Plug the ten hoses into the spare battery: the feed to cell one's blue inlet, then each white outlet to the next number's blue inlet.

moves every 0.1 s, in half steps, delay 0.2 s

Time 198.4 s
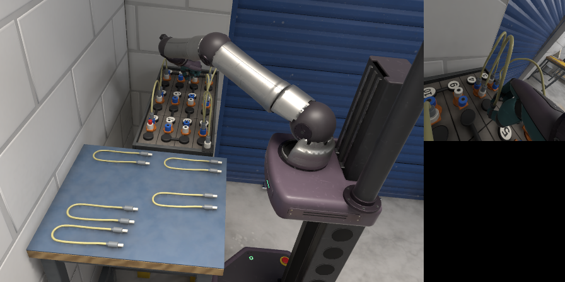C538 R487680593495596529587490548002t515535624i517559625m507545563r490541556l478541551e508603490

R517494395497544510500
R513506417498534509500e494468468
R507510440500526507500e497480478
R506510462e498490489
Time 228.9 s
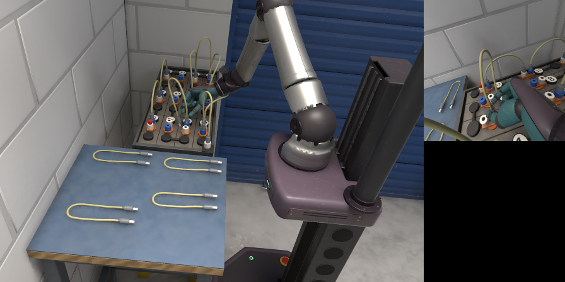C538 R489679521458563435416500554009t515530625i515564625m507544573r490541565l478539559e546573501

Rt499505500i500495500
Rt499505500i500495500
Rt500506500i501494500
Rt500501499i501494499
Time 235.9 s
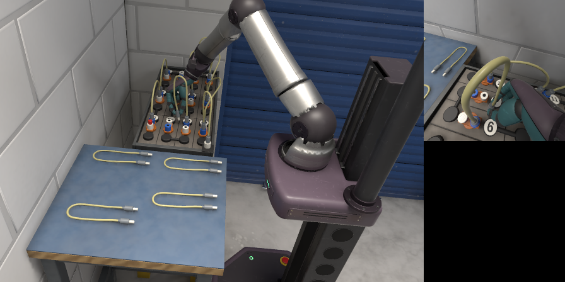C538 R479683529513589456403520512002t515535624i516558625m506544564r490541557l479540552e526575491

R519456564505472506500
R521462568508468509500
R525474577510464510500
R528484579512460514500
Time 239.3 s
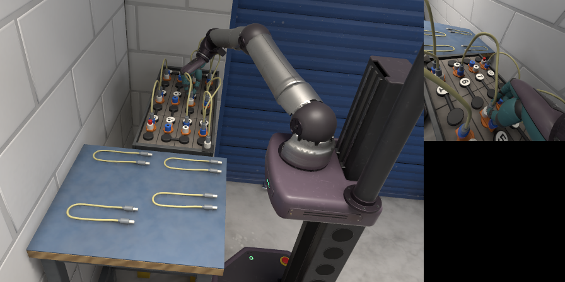C538 R490681562505597475412493453002t516535624i516559625m506545563r490543556l478542551e539603514

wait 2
R501504498
R501508498
R503510500
R504512498
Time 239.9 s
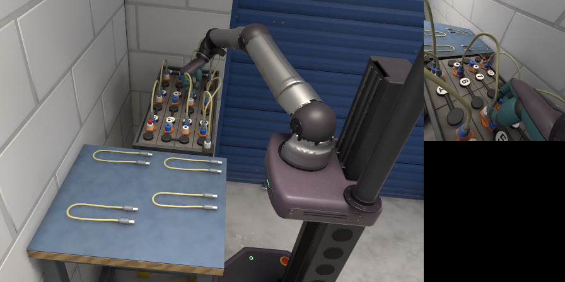C538 R490681562505597475412493453002t516535624i516559625m506545563r490543556l478542551e538603514

R504516498
R502518497
R502520497
R504518498
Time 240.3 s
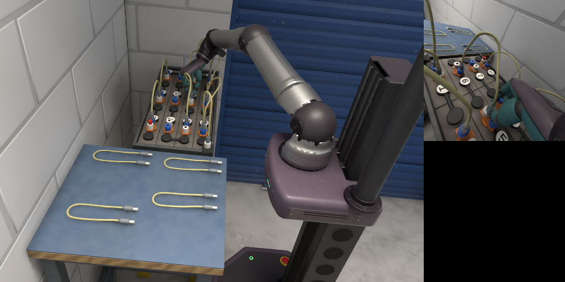C538 R490682562505597475412493453002t516535624i516559625m506545563r490543556l478542551e539604514

hold
hold
hold
R502512497t500516495
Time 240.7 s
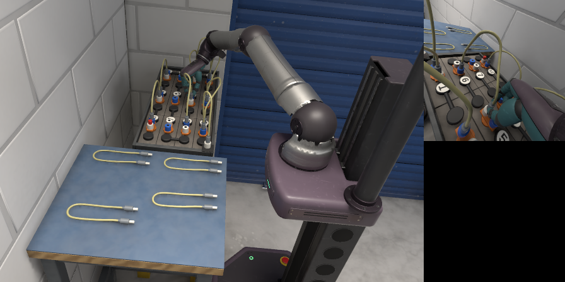C538 R490683562505597476412492453001t517536623i516559625m506545563r490543556l478542551e539605514

R502504497t500513496i503485495m500500501r500500501l500500501
R501494496501500498500t499505499i501493498m500500504r500500503l501498503
R501484496502500494500t499497501i500502500m500499509r500498508l501497505
R499476494504500491500t498494501i499504500m500499509r500498508l501499504
R499470494506500489500t498494501i499504500l500499503
R499468494504500491500t499496500m500500503r500499503
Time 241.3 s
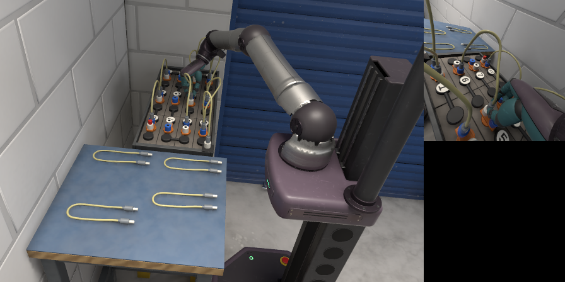C538 R490683562505597476412493453003t516535624i516561625m506544567r490542559l478540554e538604514

R501478496505500494500t500499500m500500502l500500502
Rl501500502
R500494497501500498500i500499500
Rl501500502
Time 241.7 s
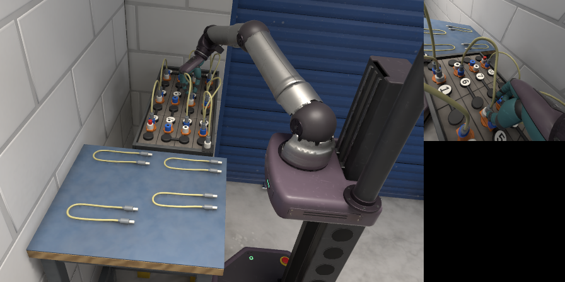C538 R490679562510597478412499453010t515529625i515564625m506543574r490540565l478539557e537600512

hold
R502498497l500500501
Rt500506500i500495500
Re492502497
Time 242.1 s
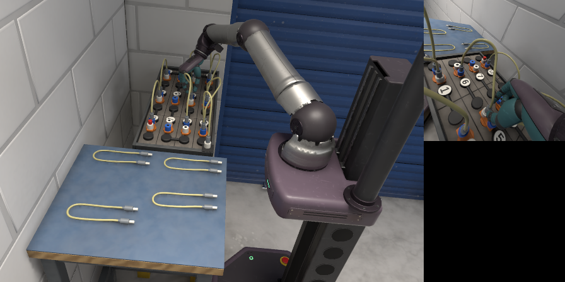C538 R490679562511597479412500453009t515530625i515564625m506543574r490540566l479539559e536599511

R504498495t500506500i501494500
Rt500505500i501494500
Rt500505500i501495500
Rt500505500i501494500
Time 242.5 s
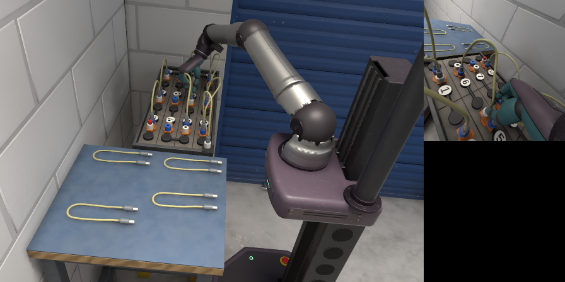C538 R490679562511597479412500453001t515535625i516559626m506543574r490540566l479539559e536599511

Rt501505498i501494498
R504506498t501513496i502486496m500500498r500501498l500501498
R504512498t501512496i502489496m500500497r500500497
R506520499m500500497r500500497l501500498
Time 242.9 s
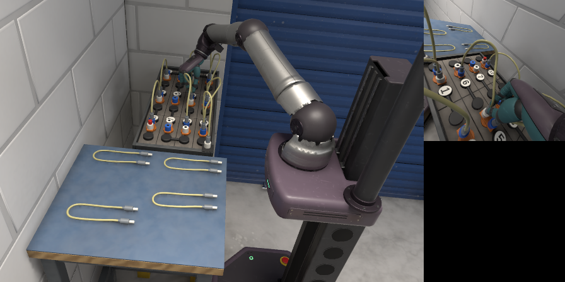C538 R490678561511597479412500453000t515537625i516555627m506543574r490540566l479539559e535599511

R506530499m500500497r500500498l501500498
R506536499t500512496i501488496r500501498
R507544498t500513496i501486495m500500498r500501498l500501498
R507544498t501514496i502485495m500500498r500501498
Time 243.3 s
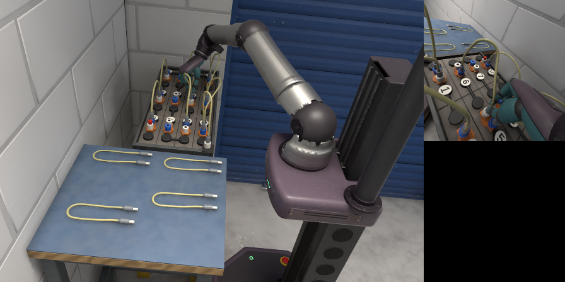C538 R490679561511597479412500453000t516538625i517556626m506544571r490540563l479539557e536600511

R507544498t501515495i503484494m500500498r500501498l500501498
R507544498t501516495i503482494m500500498
R508542496t501517494i502481493m500501498r500501498
R505530496t501518494i502480493m500501498l500500499
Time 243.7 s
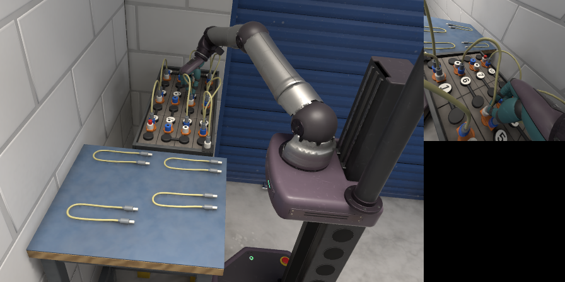C538 R490681562510597479412499453000t516539625i517556627m506544568r490542560l478541554e536601512

R502516497t501519493i503479492r500500498
R501506498t502520493i504478491m500500498l500500499
R500498497t501522492i503477490r500501498l500500499
Rt501523491i502476489m500500498l500501498
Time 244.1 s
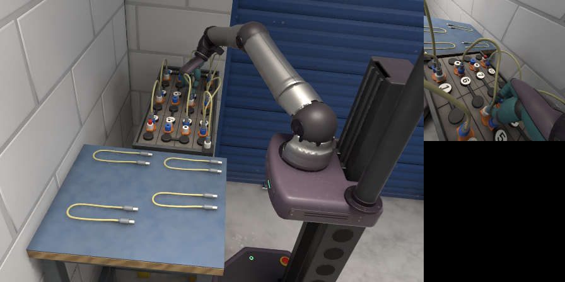C538 R490681562510597479412499453000t516539625i518556627m506545566r490542558l478541553e536601512

R501498496
hold
hold
Rm500500499r499500499
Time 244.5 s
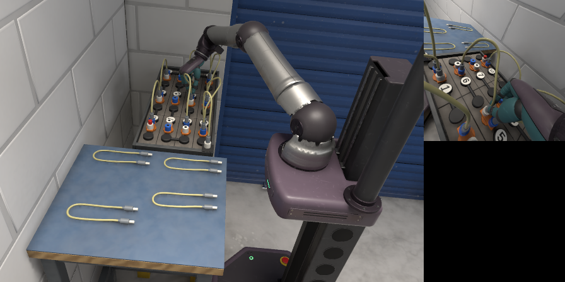C538 R490680562511597479412500453000t515540624i516557627m506545564r490543557l478542551e536601512

hold
R500498497t502521492
R497488500502504501500t501514495i503482493m500500502r500499502l500499501
R495474506504508501500t500499498i500497497m500500504r500499504l501499503
R491450506506512502500t500489500i499507499m500498508r501497507l501498507
R489426504507518500500t500488500i499509499m500499508r500498507l501498506
R490410493507520500500i499510500r500499505
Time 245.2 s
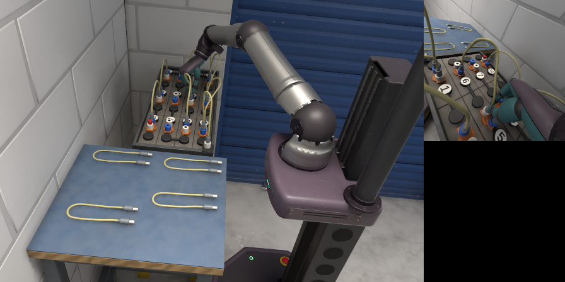C538 R490680562511597479411500455000t515539624i516557626m506545565r490542558l478541552e536599511

R490408480506522499500t500496500i500504500r500500502l500500502
R486400462502522497500i500501500m500500502r500500502
R485392446501524496500
R484384425500524493500e496386412
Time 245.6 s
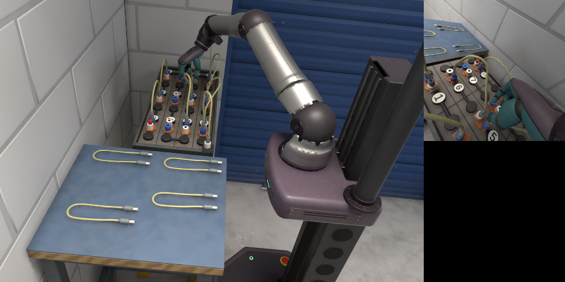C538 R488668562509598482407501463012t515528624i515565625m506544573r490540565l479539558e537589507

R484378408500526493500
R485380388501528488500
R485386371502530487500
R486400356503532482500
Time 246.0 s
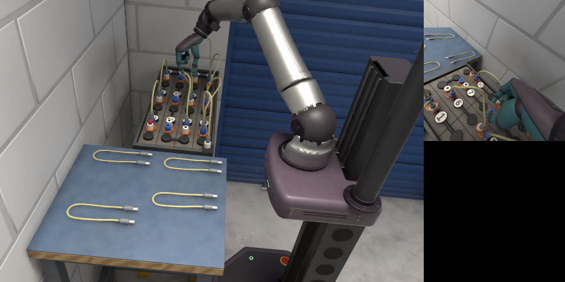C538 R486654555509598481404504474011t515528624i515565625m506543574r490540566l478539559e536572495

R489412346506532479500
R491424340507532478500
R493434337508532476500
R496448344510532477500
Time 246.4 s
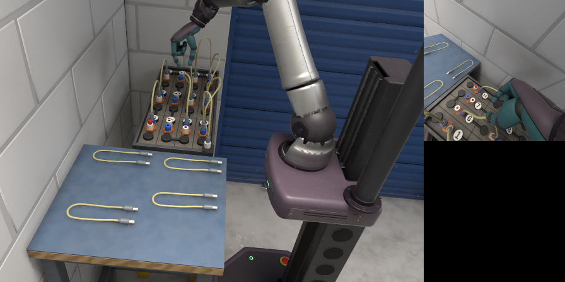C538 R483635533514597481401513492011t515528624i515565625m506543574r490540566l478539559e539554474

R494460352510530477500
R492474361511530478500
R489484366513530480500
R484498365516534479500
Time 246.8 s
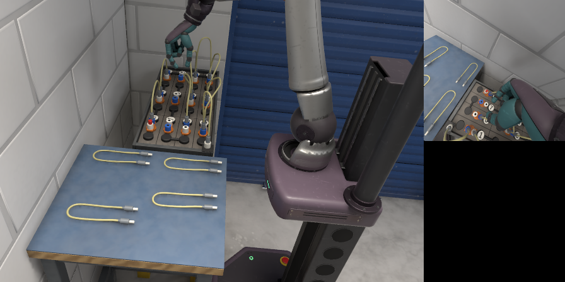C538 R482627509523596483404525509011t515528624i515565625m506543574r490540566l478539559e548543452

R478512363517536478500
R473526364520540477500
R467538367523542477500
R466544379526542479500
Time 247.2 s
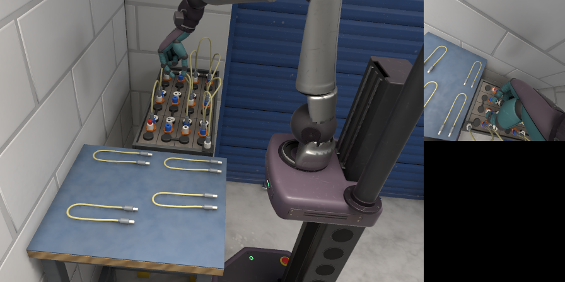C538 R480625489531594485410534527011t515528624i515565625m506543574r490540566l478539559e556540441

R465550391524542481500
R464558398526542482500
R462566401526542482500
R460574404526542482500
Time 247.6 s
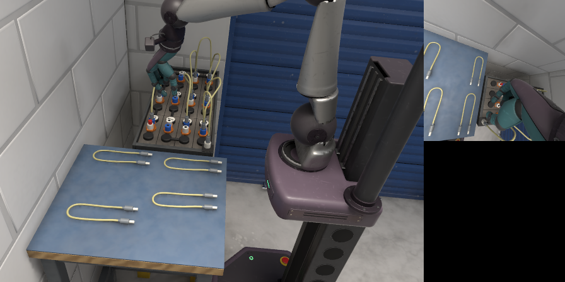C538 R475631470540591489423540549011t515528624i515565625m506543574r490540566l478539559e555540436

R457576407528542483500e394542435
R458578416526542485500e393552429
R459578421526540485500
R461582423526540485500
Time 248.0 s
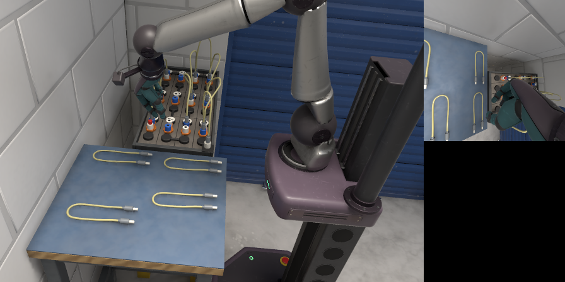C538 R469642455546588492440538570011t515528624i515565625m506543574r490540566l478539559e542544430

R461584423526540485500
R462586424525538487500
R464584428525538487500
R468582433524536488500
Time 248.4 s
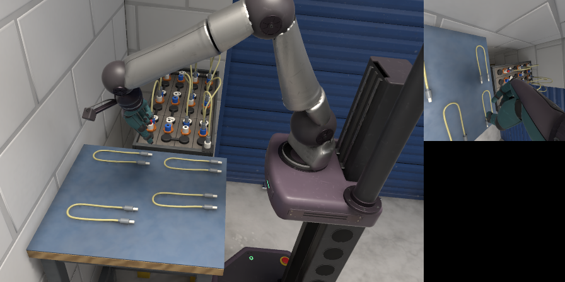C538 R463654443552585494459531586011t515528624i515565625m506543574r490540566l478539559e526554418

R470580437523534490500
R472576441522532491500
R477572445519530492500
R481566453518526493500
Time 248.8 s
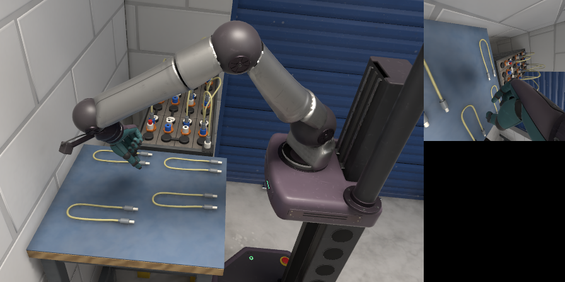C538 R458665433556583494476523595011t515528624i515565625m506543574r490540566l478539559e512569408

R486558459516522495500
R490552467515518496500
R492546471514516498500
R494546475513514500500
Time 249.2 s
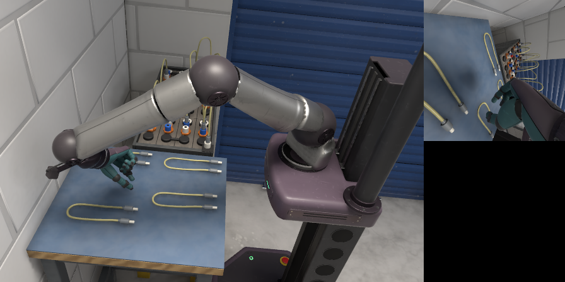C538 R454676424559581494492513599011t515528624i515565625m506543574r490540566l478539559e504584403

R497544478512512501500
R500540483512510501500
R502534487509508502500
R503524492506506502500
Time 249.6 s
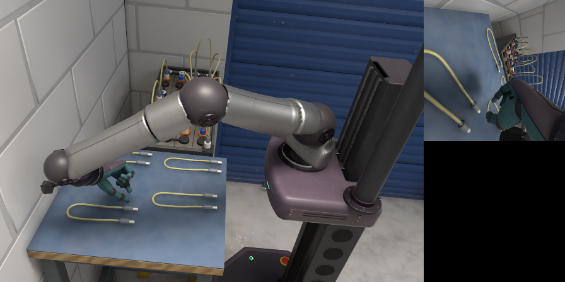C538 R453684419559581496501504600011t515528624i515565625m506543574r490540566l478539559e500594400

hold
hold
hold
hold
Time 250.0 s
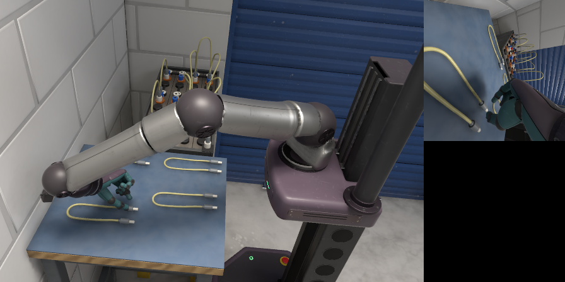C538 R453689418558581497505500600011t515528624i515565625m506543574r490540566l478539559e499598398

hold
hold
R504498505
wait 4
R502506501
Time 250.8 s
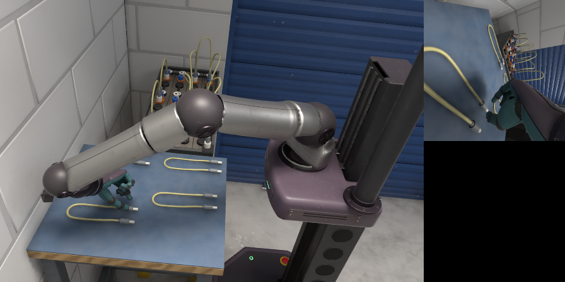C538 R453689418558581497505500600011t515528624i515565625m506543574r490540566l478539559e499598398

R502514501
R502522501
R502524501
R503524502
R503522502500500497500
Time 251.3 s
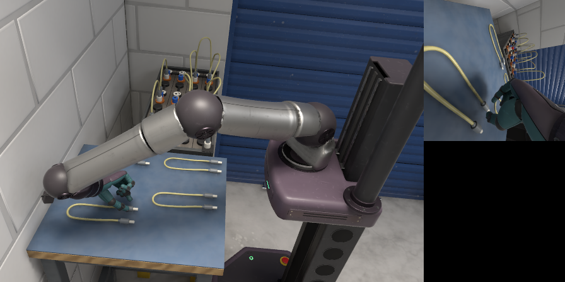C538 R453690418558581497505500600011t515528624i515565625m506543574r490540566l478539559e498599398

hold
R500508503
R502502501500500500500
hold
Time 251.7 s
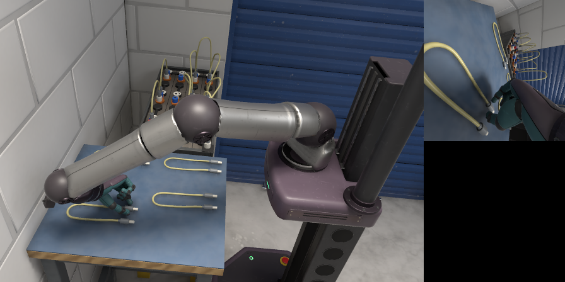C538 R453694418559581497505500600011t515528624i515565625m506543574r490540566l478539559e497602399

hold
Rt500505500i500495500
hold
Ri500495500
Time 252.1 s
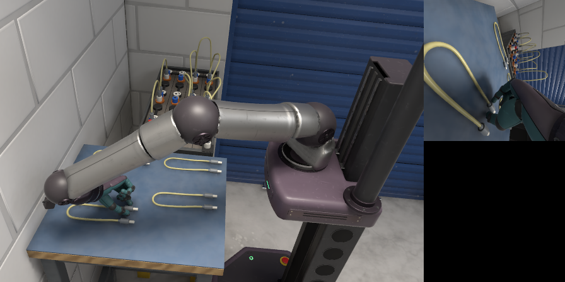C538 R453695418559581497505500600011t515528624i515565625m506543574r490540566l478539559e497603398

Rt500504500i501495500
Ri501495500
Rt500500499i500498500
Rt501506498i501493497m500500499r500501499
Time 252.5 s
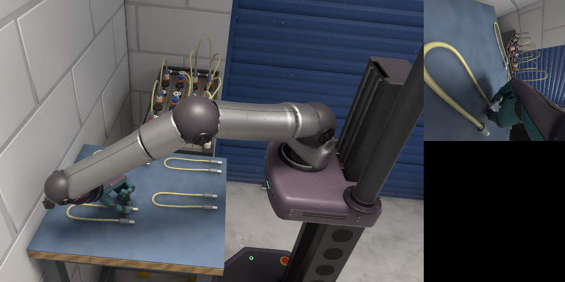C538 R453695418559581497505500600004t515533624i516560626m506543574r490540566l478539559e497603398

Rt501512496i502488495m500500497r500500497l501500497
Rt501516495i502486494
Rm500500497r500500497
Rm500500497r500500497l501500498
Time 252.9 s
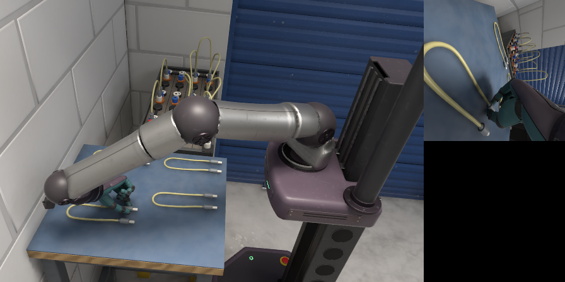C538 R453695418559581497505500600003t515533624i516558625m507544573r490540565l479539558e497603398

Rt502515495m500500497r500500497l500500498
Rm500500497r500500497l500500498
Rm500500497r500500497l500500498
hold
Rm500500497r500501498l500501498
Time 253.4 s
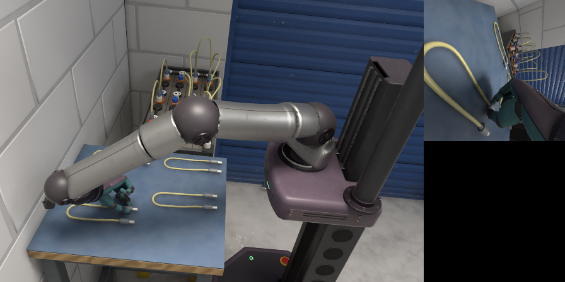C538 R453695418559581497505500600002t515534624i516558625m507544568r490540560l479540554e497603398

hold
Rm500500497r500501498
hold
R502496501t502516494i503485494m500501498r500501499l500501499
R502484501499500504500t502517494i503483494
R503468500500502507500r499502499
R503444500501504516500
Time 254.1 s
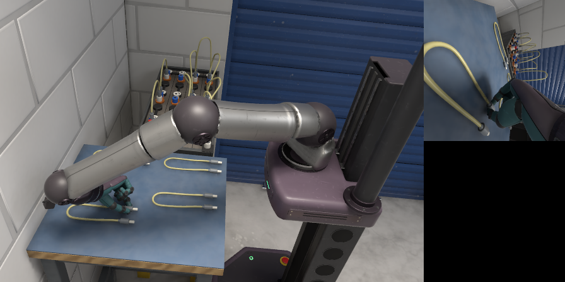C538 R453695418559581497505500600002t515534624i516558625m507544563r490541557l478541552e497603398

R503422500502506521500i503483493
R501400506501506531500
R502382511501508541500
R502374524501508548500
